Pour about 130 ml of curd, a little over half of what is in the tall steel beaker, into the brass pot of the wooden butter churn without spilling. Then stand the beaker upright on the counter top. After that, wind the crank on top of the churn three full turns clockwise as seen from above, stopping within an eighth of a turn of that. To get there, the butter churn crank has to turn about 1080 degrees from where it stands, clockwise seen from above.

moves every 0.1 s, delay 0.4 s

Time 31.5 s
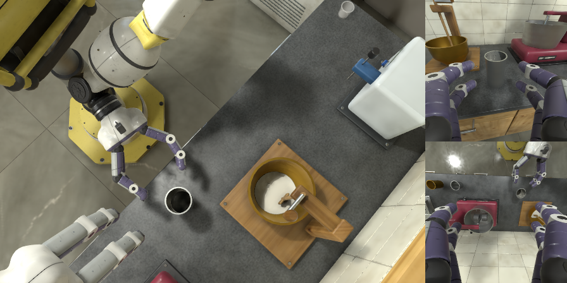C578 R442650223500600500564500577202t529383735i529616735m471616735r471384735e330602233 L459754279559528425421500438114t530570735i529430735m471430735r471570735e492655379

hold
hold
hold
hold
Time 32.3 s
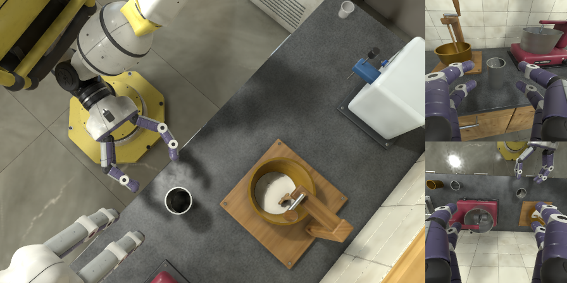C578 R442650223500600500564500577202t529383735i529616735m471616735r471384735e330602233 L456745283560527425422500437114t530570735i529430735m471430735r471570735e491649382

Lt500396479i500547510m500547510r500453510
Lt500419470i500539504m500539504r500461505
Li500523500m500523500
Lt500471481i500515499m500505500r500495500
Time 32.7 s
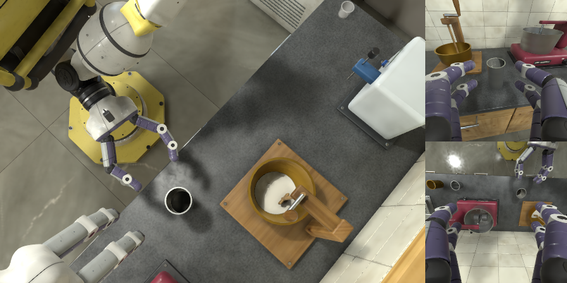C578 R442650223500600500564500577202t529383735i529616735m471616735r471384735e330602233 L456745283560527425422500437091t530551740i529435739m471435739r471566739e491649382

Lt497482487i500525496m500502497r500497497
Lt489495493i500538480m500515481r500491482
Lt478517500i500537451m500508453r500493452
Lt475533503i500527432m500496436r500504433
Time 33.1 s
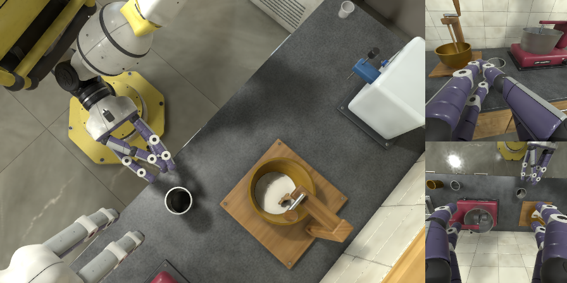C578 R442650223500600500564500577202t529383735i529616735m471616735r471384735e330602233 L456745283560527425422500437000t530470733i529453752m471478749r471523750e491649382

Lt482533504i500523441m500493444r500506444
Lt494514500i500499471m500495475r500505475
Lt497505499m500496496r500502491
Lt498501500i500499494m500496496r500502496
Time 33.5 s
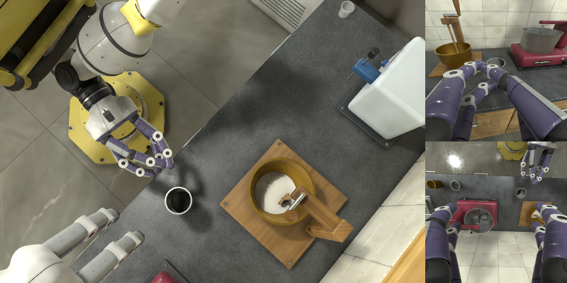C578 R442650223500600500564500577202t529383735i529616735m471616735r471384735e330602233 L456745283560527425422500437000t525468731i529455746m471491738r471512739e491649382

L500499500t499500500i500501493
L502493500500500501500t499499501
L504484499499499503500
L507472497498498506500t500500501i500501499
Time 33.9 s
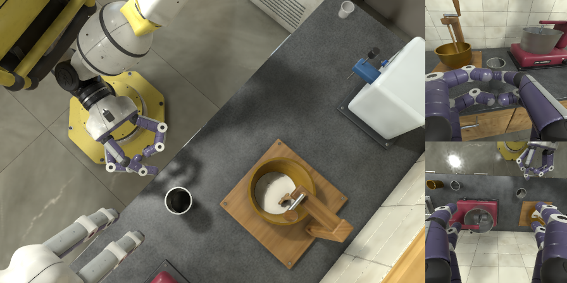C578 R442650223500600500564500577202t529383735i529616735m471616735r471384735e330602233 L456745283560527425422500437000t502500733i529481681m471486677r471517677e491649382

L511462495498496509500
L516455493497496511500t500499500i500501499e519482535
L521450491496495512500
L525449490496495512500
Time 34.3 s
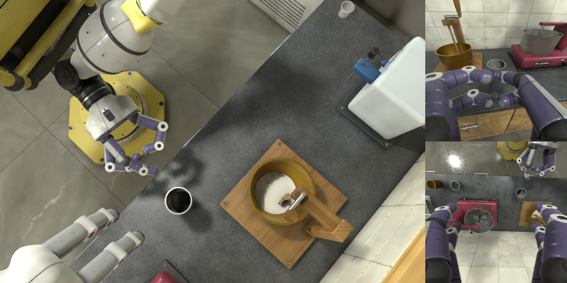C578 R442650223500600500564500577202t529383735i529616735m471616735r471384735e330602233 L457742283560528425422499437000t500501734i529481674m471482673r471518673e492647384

L528451488496495513500
L531452487496495513500e518492536
L534453486495494513500e515493532
L535458486495494512500
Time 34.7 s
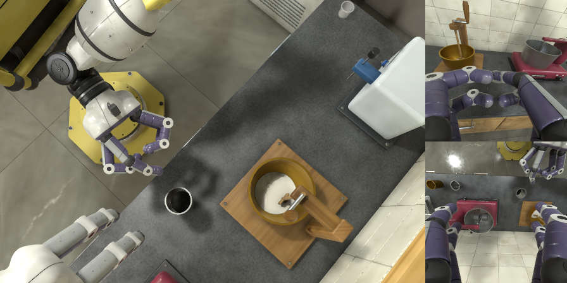C578 R442650223500600500564500577202t529383735i529616735m471616735r471384735e330602233 L463724281561534428428485432000t500500734i529482673m471482673r471518673e499640397

L538461485495493512500
L542464483495493512500
L543466482495492512500
L545468482494492513500e507505510
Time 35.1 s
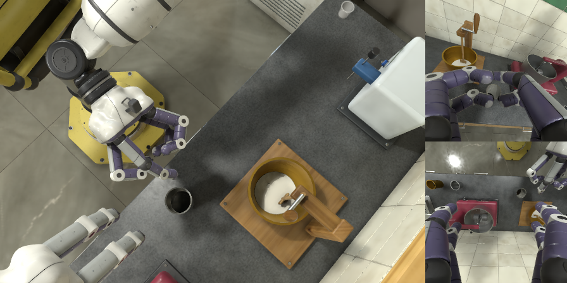C578 R442650223500600500564500577202t529383735i529616735m471616735r471384735e330602233 L473707276560542432437471428000t500500734i529482673m471482673r471518673e506637411

L546472481494491513500
L550475481494490513500
L550479480494490513500
L550484479494489513500
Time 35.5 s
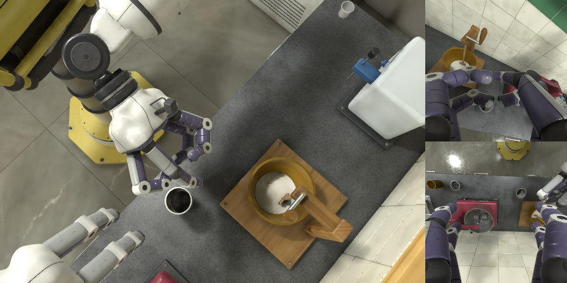C578 R442650223500600500564500577202t529383735i529616735m471616735r471384735e330602233 L491690269559550437455455423000t500500734i529482673m471482673r471518673e511638417

L549489479494488512500
L548494480494488512500
L546499481494487512500e496510482
L542505483495487510500
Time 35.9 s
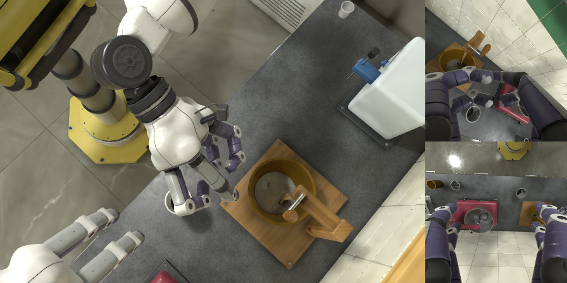C578 R442650223500600500564500577202t529383735i529616735m471616735r471384735e330602233 L508680262557557441474445421000t500500734i529482673m471482673r471518673e512641417

L539510483495487509500
L535519485496491506500
L532527487
L523533491498499498500
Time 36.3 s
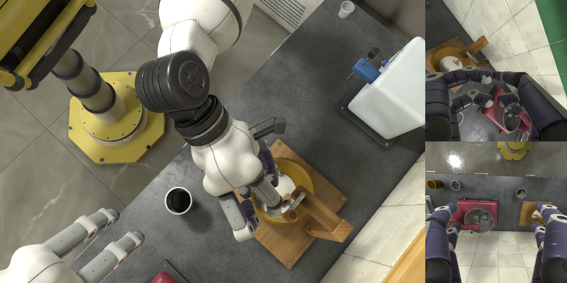C578 R442650223500600500564500577202t529383735i529616735m471616735r471384735e330602233 L531677253553567448504437422000t500500734i529482673m471482673r471518673e511646410

L513533495
L504532498
L500529499
L499526499
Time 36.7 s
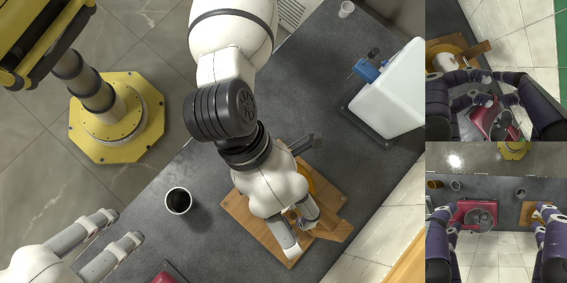C578 R442650223500600500564500577202t529383735i529616735m471616735r471384735e330602233 L546684247551572452521436426000t500500734i529482673m471482673r471518673e509652402

L500521500
L500513500
hold
L500500500
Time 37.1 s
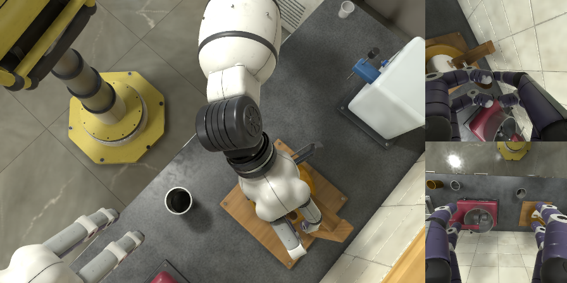C578 R442650223500600500564500577202t529383735i529616735m471616735r471384735e330602233 L549695246552570452520435427000t500500734i529482673m471482673r471518673e512658402

hold
hold
L495501502
L487500505
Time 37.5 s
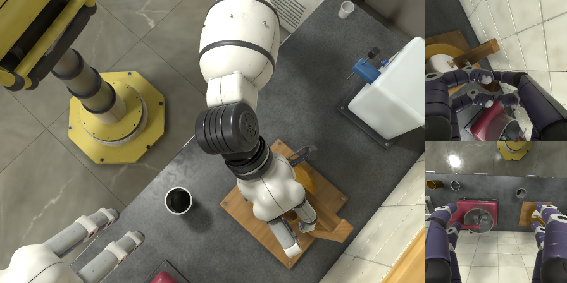C578 R442650223500600500564500577202t529383735i529616735m471616735r471384735e330602233 L549702246553569451519434427000t500500734i529482673m471482673r471518673e513661403

L479500512
L474499519
L473500532t500499500
L477500544
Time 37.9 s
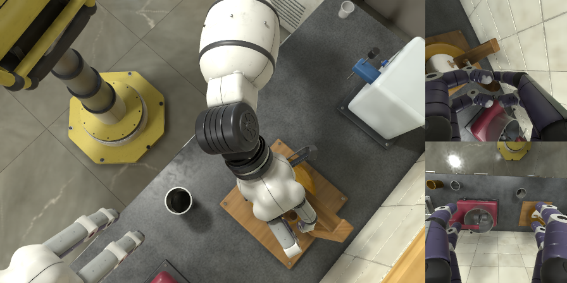C578 R442650223500600500564500577202t529383735i529616735m471616735r471384735e330602233 L549702246553570451520434427000t500500734i529482673m471482673r471518673e513661403

L490500554e518492545
L507500558t501497499
L528500551
L544501543t501497498
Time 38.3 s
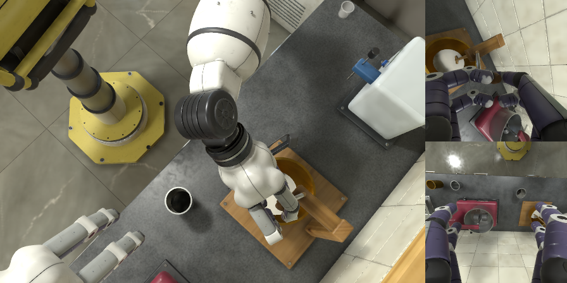C578 R442650223500600500564500577202t529383735i529616735m471616735r471384735e330602233 L539702253553569451519433428000t500501735i529482673m471482673r471518673e517659410

L555501524t501497499
L561501506
L557501484t500499500e498504486
L550500467t500501501
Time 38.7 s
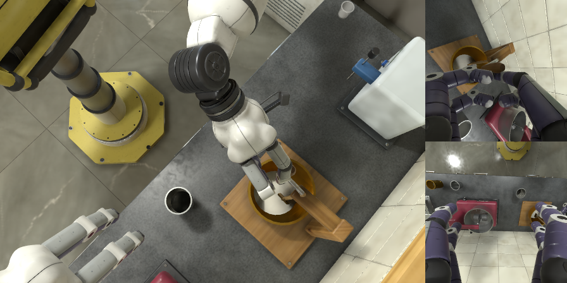C578 R442650223500600500564500577202t529383735i529616735m471616735r471384735e330602233 L540702275554568450518433428000t500501735i529482673m471482673r471518673e525658431

L533500451t500503501
L517500443
L494500440t500504502
L476499444t500504502
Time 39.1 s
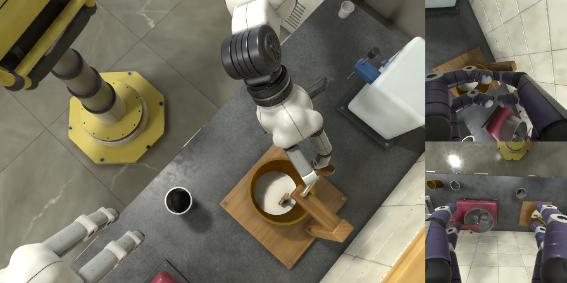C578 R442650223500600500564500577202t529383735i529616735m471616735r471384735e330602233 L560702281552570451519434427000t500497733i529482673m471482673r471518673e528662436

L457499457t499504502
L446499473t499503501
L440499494
L441499512
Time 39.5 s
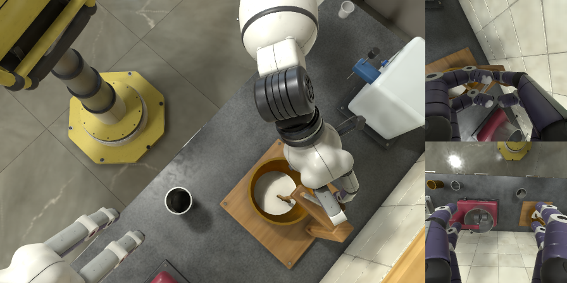C578 R442650223500600500564500577202t529383735i529616735m471616735r471384735e330602233 L571702258550572452521436426000t501497734i529482673m471482673r471518673e520664414

L451499533t499500499
L464500547t499499499e516488538
L486500556t500497498
L504500558
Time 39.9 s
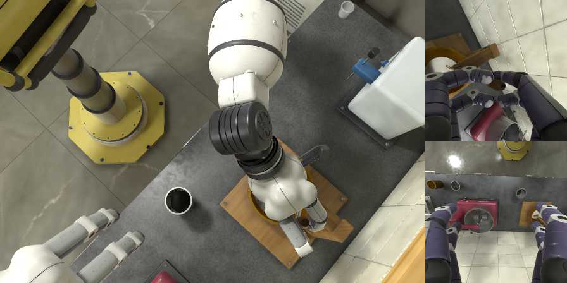C578 R442650223500600500564500577202t529383735i529616735m471616735r471384735e330602233 L552702246553570452520435427000t500502736i529482673m471482673r471518673e514661403

L525501554t501496498
L541501543t501496499
L554501526
L562501509e506507513
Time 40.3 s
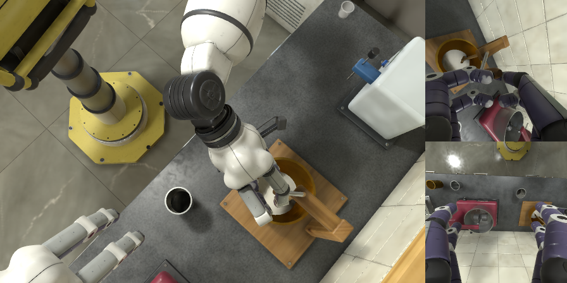C578 R442650223500600500564500577202t529383735i529616735m471616735r471384735e330602233 L536702260554567450518432429000t499504736i529482673m471482673r471518673e520657419

L559501488
L551500469
L536500453
L520500444t500502501
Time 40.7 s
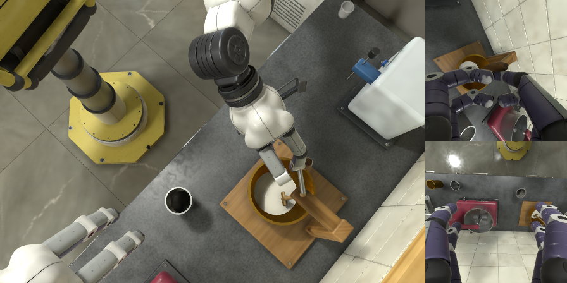C578 R442650223500600500564500577202t529383735i529616735m471616735r471384735e330602233 L550702281553569450518433428000t500499734i529482673m471482673r471518673e527660437

L497500441t500503502
L478499444t500504502
L459499456
L447499471t499503501
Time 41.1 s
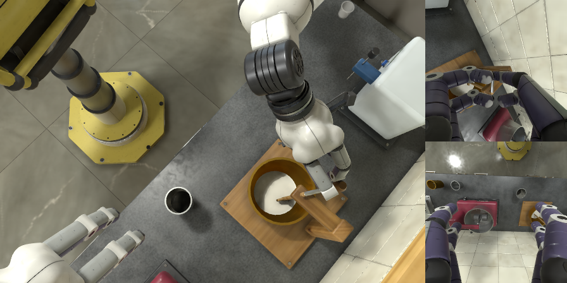C578 R442650223500600500564500577202t529383735i529616735m471616735r471384735e330602233 L570702271550572452520436426000t500497733i529482673m471482673r471518673e525663427

R500500501 L440499491
L441499510t499502500e501486510
L451499531
L463500545t499499499
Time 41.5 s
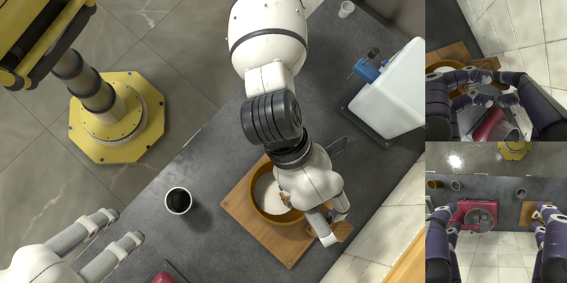C578 R442650223500600500564500577202t529383735i529616735m471616735r471384735e330602233 L564702249551572452521436426000t501499735i529482673m471482673r471518673e516663405

L483500556t499497499
L502501558t500496498
L524501554t501495498
L540501546
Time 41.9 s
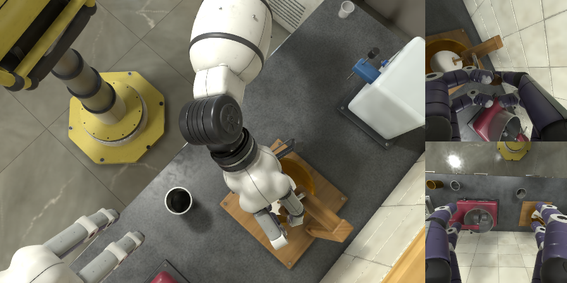C578 R442650223500600500564500577202t529383735i529616735m471616735r471384735e330602233 L543702249554569451519434428000t500503736i529482673m471482673r471518673e515658408

L553501528t501497499e511506531
R500500499 L560501511e506506515
L560501490e501508493
L553501472e495507473
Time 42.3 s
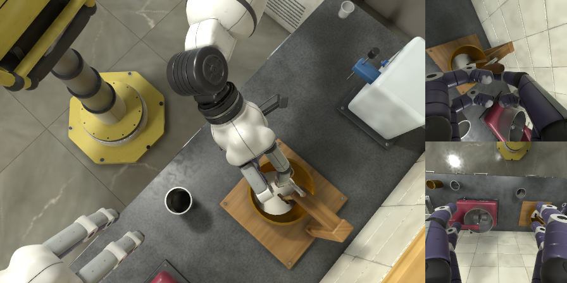C578 R442650223500600500564500577202t529383735i529616735m471616735r471384735e330602233 L539702274554567450518432428000t499501735i529482673m471482673r471518673e524658429

L537500455
L522500445
L499499440t500503502
L481499443t500504502
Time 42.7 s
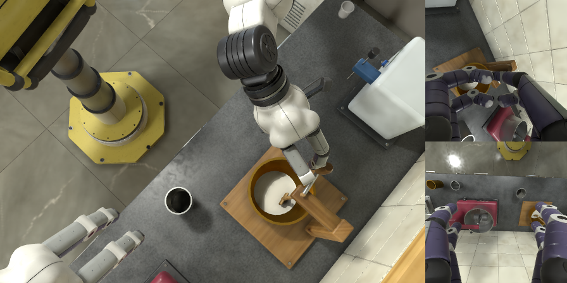C578 R442650223500600500564500577202t529383735i529616735m471616735r471384735e330602233 L562702280552570451519435427000t500498733i529482673m471482673r471518673e528661437

L464498455
L456499468t500504501
R500500501 L456499483t499503501
L461499495
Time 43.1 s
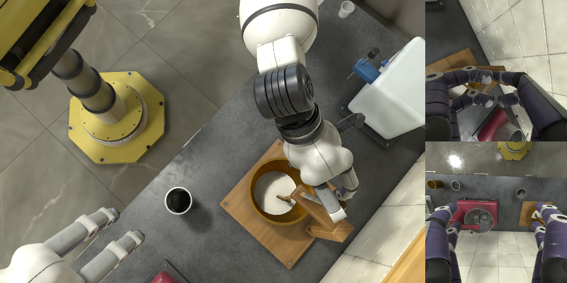C578 R442650223500600500564500577202t529383735i529616735m471616735r471384735e330602233 L571703260550572452521436426000t501497733i529482673m471482673r471518673e521663415

L470499502t499500500
L480500505t499499499
L490501503t499498499
L496501501
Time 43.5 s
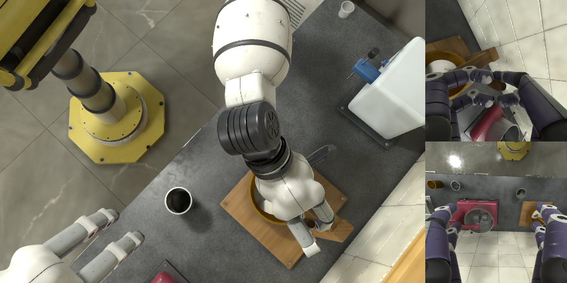C578 R442650223500600500564500577202t529383735i529616735m471616735r471384735e330602233 L556702246552570452520435427000t501502735i529482673m471482673r471518673e513662403

R500500499 Lt500497499
hold
hold
Lt500497499
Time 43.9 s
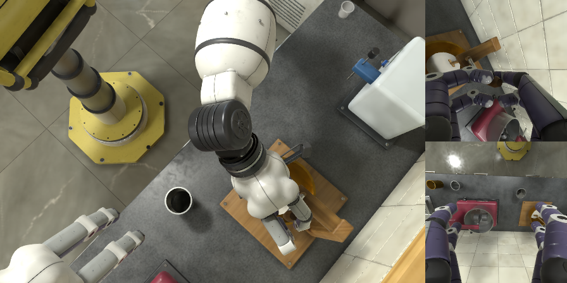C578 R442650223500600500564500577202t529383735i529616735m471616735r471384735e330602233 L547702247553569451519434428000t500502736i529482673m471482673r471518673e514660404

L500499500
L501493500
L502484499t501498499
L503473499
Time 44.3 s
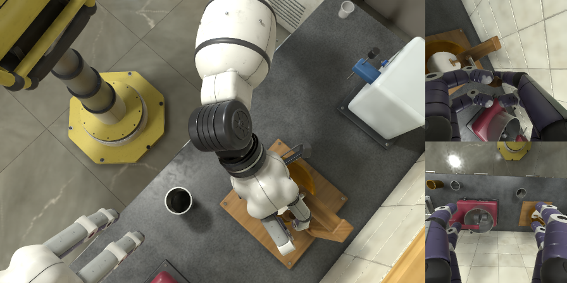C578 R442650223500600500564500577202t529383735i529616735m471616735r471384735e330602233 L546702247553570451520434427000t500501735i529482673m471482673r471518673e514660404

L503465500t501500500
L497463506t500502500
L488464514
L475471525t499501500
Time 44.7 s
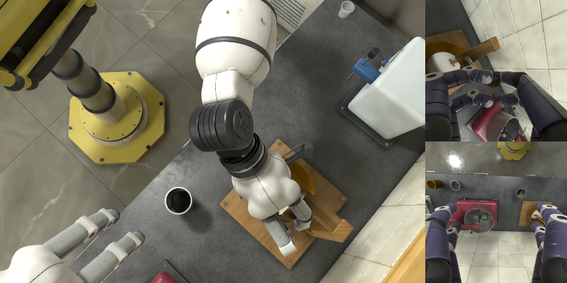C578 R442650223500600500564500577202t529383735i529616735m471616735r471384735e330602233 L547701247553570451520434427000t500499735i529482673m471482673r471518673e513659403

L465481534
L459489538e507482529
L460491537
L463492534
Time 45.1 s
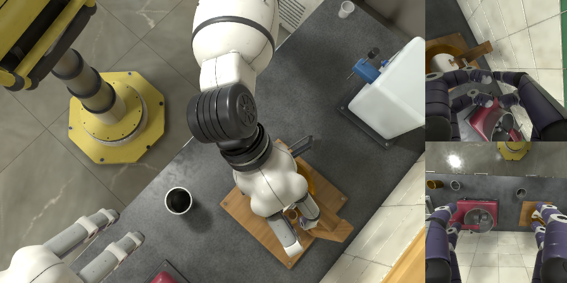C578 R442650223500600500564500577202t529383735i529616735m471616735r471384735e330602233 L546687248552570451520435427000t501499734i529482673m471482673r471518673e511652404

L467494531
L475495524
L483496516
L491499508
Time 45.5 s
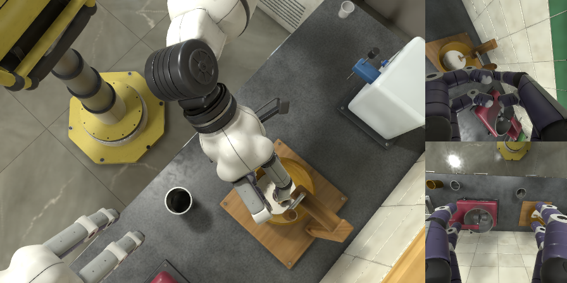C578 R442650223500600500564500577202t529383735i529616735m471616735r471384735e330602233 L530678263554568450518433429000t500500734i529482673m471482673r471518673e514645417

hold
hold
hold
hold
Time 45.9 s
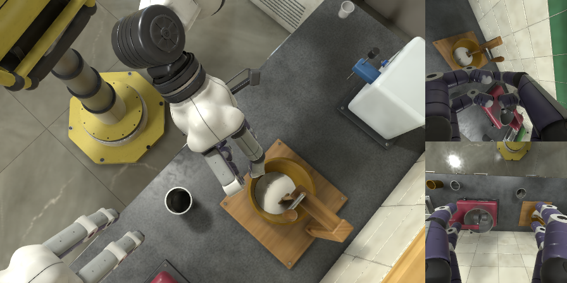C578 R442650223500600500564500577202t529383735i529616735m471616735r471384735e330602233 L519675273554568450518433428000t500500734i529482673m471482673r471518673e515642424

hold
Lt501503502i500500504m500500504r500500504
Lt507527509i500490526m500490527r500510526
Lt512562512i500456555m500457555r500543555
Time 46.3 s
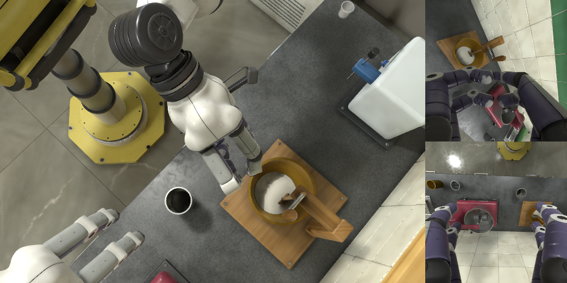C578 R442650223500600500564500577202t529383735i529616735m471616735r471384735e330602233 L518676274553570451519434427000t500500734i529482673m471482673r471518673e515641423

Lt519591503i500419554m500419554r500581554
Lt521584491i500423530m500423530r500577530
Lt516550489r500547506
Lt509522493i500477498m500477498r500523498
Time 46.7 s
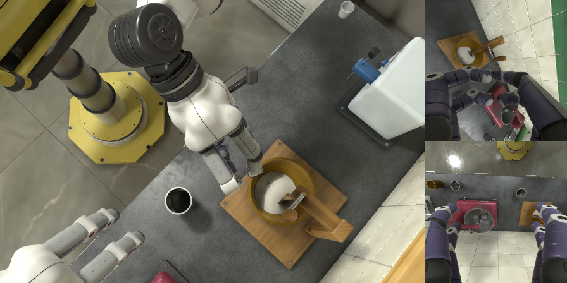C578 R442650223500600500564500577202t529383735i529616735m471616735r471384735e330602233 L518676274553570451520434427000t501502736i529482677m471481676r471519677e515641423

hold
Lt501504498
hold
hold
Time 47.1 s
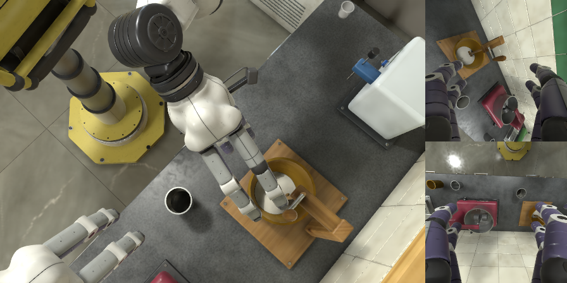C578 R442650223500600500564500577202t529383735i529616735m471616735r471384735e330602233 L518676274553570451520434427190t526610738i529395736m471395736r471606736e515641423

Lt500499500
hold
hold
hold
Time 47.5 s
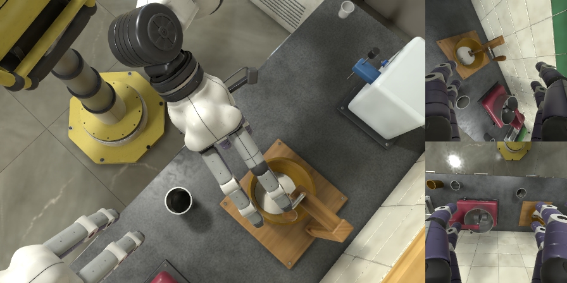C578 R442650223500600500564500577202t529383735i529616735m471616735r471384735e330602233 L518676274553570451520434427202t530617735i529383735m471383735r471617735e515641423

hold
hold
hold
hold
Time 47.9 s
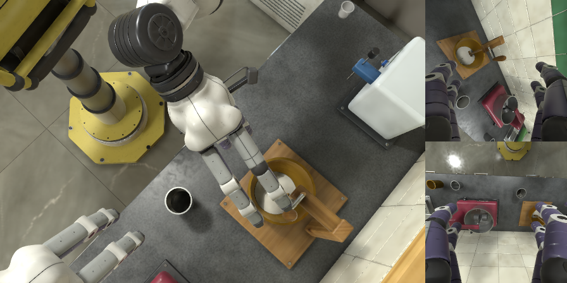C578 R442650223500600500564500577202t529383735i529616735m471616735r471384735e330602233 L518676274553570451520434427202t530617734i529383735m471383735r471617735e515641423

hold
hold
hold
hold
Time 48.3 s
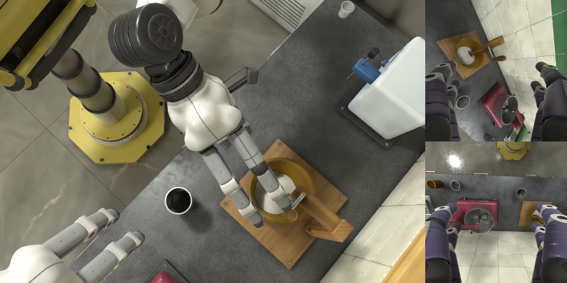C578 R442650223500600500564500577202t529383735i529616735m471616735r471384735e330602233 L518676274553570451520434427202t530617734i529383735m471383735r471617735e515641423

hold
hold
hold
hold
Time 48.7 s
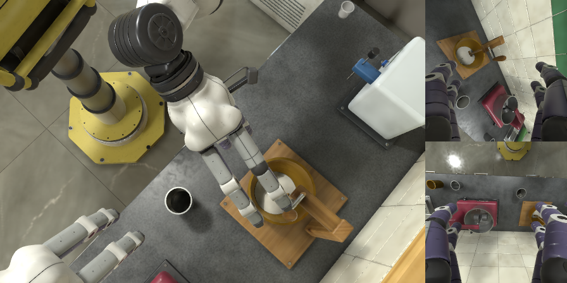C578 R442650223500600500564500577202t529383735i529616735m471616735r471384735e330602233 L518676274553570451520434427202t530617734i529383735m471383735r471617735e515641423

done
